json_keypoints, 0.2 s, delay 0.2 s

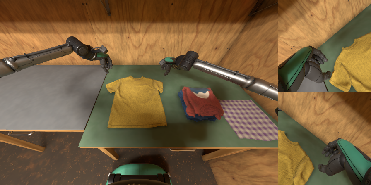R 649 -162 943, 29 8 -95, 95 10 29, 32, tips 15 23 124, 21 70 126, 4 70 126, -13 70 121, -27 73 109. L 647 194 960, 7 -12 -99, -98 20 -10, 31, tips 15 -24 125, 21 -70 125, 4 -70 125, -12 -71 121, -28 -73 110. Base. Head 0 40. Camera 138 1 1293, 68 0 -74, 0 -100 0
{"right": {"points": [614.4, -171.7, 1057.7, 624.4, -164.1, 935.6, 673.3, -158.9, 950.8], "thumb": [14.7, 23.4, 124.5], "index": [21.0, 70.0, 125.6], "middle": [4.4, 69.9, 125.5], "ring": [-12.7, 70.4, 121.2], "little": [-27.3, 72.6, 108.8]}, "left": {"points": [638.7, 209.4, 1079.1, 622.3, 199.6, 957.9, 672.4, 189.4, 962.8], "thumb": [15.2, -23.8, 124.5], "index": [20.9, -69.9, 125.3], "middle": [3.8, -70.2, 125.4], "ring": [-12.2, -70.9, 121.4], "little": [-27.8, -72.6, 109.6]}, "base": [0.0, 0.0, 0.000], "head": [0.000, 0.701]}

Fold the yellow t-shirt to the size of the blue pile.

{"right": {"points": [615.6, -172.8, 1056.8, 625.4, -165.0, 934.7, 674.3, -159.8, 949.8], "thumb": [14.6, 23.6, 124.5], "index": [21.0, 70.6, 125.2], "middle": [4.5, 70.7, 124.9], "ring": [-12.7, 70.5, 121.2], "little": [-27.2, 72.7, 108.8]}, "left": {"points": [639.6, 207.2, 1078.6, 623.2, 198.3, 957.3, 673.5, 188.0, 962.2], "index": [20.9, -69.8, 125.2], "middle": [4.2, -70.8, 125.7]}, "base": [17.2, -13.9, 0.002], "head": [0.001, 0.702]}
